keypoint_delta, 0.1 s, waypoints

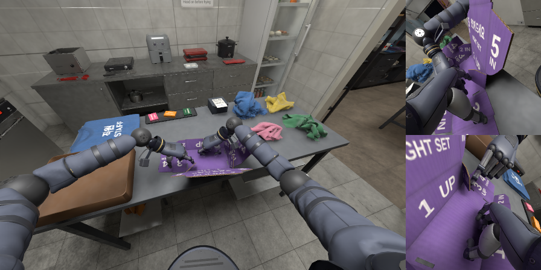R 37 579 445, 0 100 2, -100 0 -9, 29, tips 16 17 107, 16 78 107, 6 44 74, -10 40 66, -21 39 60. L -102 538 361, 12 99 2, -99 13 -12, 63, tips 15 5 125, 15 -103 123, 6 -44 74, -10 -40 66, -21 -39 59. Base. Camera 1418, 0 69 72, 100 0 0

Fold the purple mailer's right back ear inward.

R504528502508500495496501494t497496502i499504504m500500499r499500500l500500500 L508498491504499501496500500t501499500i500504502m500500499l500500501 B500500500
